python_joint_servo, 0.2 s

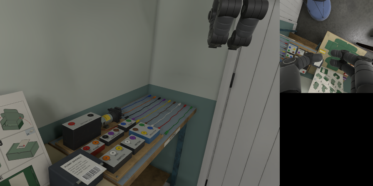R joints 115 0 -108 98 -69 22 98, 661 209 1285, 0 0 -100, 0 100 0, 20, tips 0 -22 158, 15 21 160, -15 21 160. Torso joints 933. Base. Camera 742 553 1304, 13 -94 -33, -98 -16 8
arm.servo_j([2.010, 0.003, -1.884, 1.716, -1.199, 0.388, 1.717])
arm.gripper.move(0.020)
arm.move_thumb(0.000, -0.022, 0.158)
arm.move_index(0.015, 0.021, 0.160)
arm.move_middle(-0.015, 0.021, 0.160)
torso.move(0.933)
base.move(0.000, 0.000, 0.000)

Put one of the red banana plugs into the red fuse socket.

arm.servo_j([1.967, 0.056, -1.875, 1.733, -1.153, 0.332, 1.758])
arm.move_index(0.015, 0.020, 0.160)
arm.move_middle(-0.015, 0.020, 0.160)
base.move(0.000, 0.000, -0.001)
